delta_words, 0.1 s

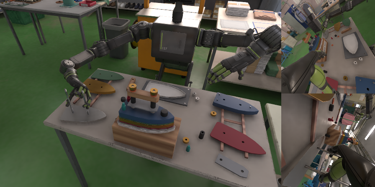R -301 589 623, -12 42 -90, 99 1 -12, 75, tips 15 0 125, 24 96 125, 6 85 124, -10 40 59, -21 40 53. L 358 445 631, -1 100 5, 100 1 8, 96, tips 15 23 117, 21 -116 118, 4 -117 119, -13 -118 115, -28 -113 96. Base. Camera 667, 0 64 77, 100 0 0

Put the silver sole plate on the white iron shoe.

R up 8 close 15t501520500i499490501m500491499r500501498l500501498 L right 0t499501500i500501500m500499499r500500500l500499499 B500500500
